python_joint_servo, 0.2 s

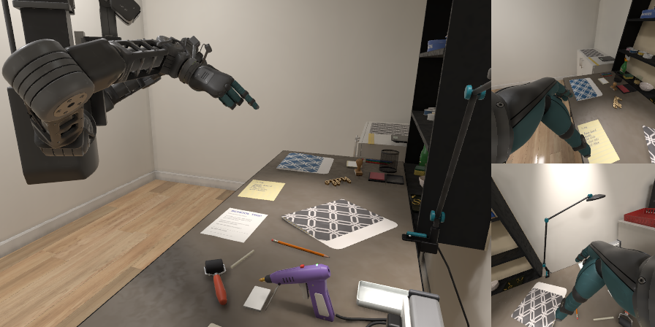R joints -6 113 39 136 71 -89 144, 468 -318 407, 70 20 -68, 30 -95 3, 72, tips 15 -12 123, 15 105 124, 6 44 74, -10 40 66. L joints 115 40 -85 110 -112 100 -53, 558 130 387, 42 -32 -85, -61 -80 0, 96, tips 15 12 123, 21 -106 124, 4 -106 125, -13 -107 122. Torso joints 367. Base. Camera 189 -1173 514, 31 91 -29, 95 -32 0
right.servo_j([-0.100, 1.973, 0.684, 2.369, 1.247, -1.545, 2.506])
right.gripper.move(0.072)
right.move_thumb(0.015, -0.012, 0.123)
right.move_index(0.015, 0.105, 0.124)
right.move_middle(0.006, 0.044, 0.074)
right.move_ring(-0.010, 0.040, 0.066)
left.servo_j([2.006, 0.703, -1.484, 1.925, -1.960, 1.741, -0.918])
left.gripper.move(0.096)
left.move_thumb(0.015, 0.012, 0.123)
left.move_index(0.021, -0.106, 0.124)
left.move_middle(0.004, -0.106, 0.125)
left.move_ring(-0.013, -0.107, 0.122)
torso.move(0.367)
base.move(0.000, 0.000, 0.000)

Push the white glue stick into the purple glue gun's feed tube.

right.servo_j([-0.099, 1.951, 0.661, 2.385, 1.231, -1.550, 2.483])
right.gripper.move(0.063)
right.move_thumb(0.015, -0.004, 0.125)
right.move_index(0.015, 0.091, 0.126)
right.move_ring(-0.010, 0.039, 0.067)
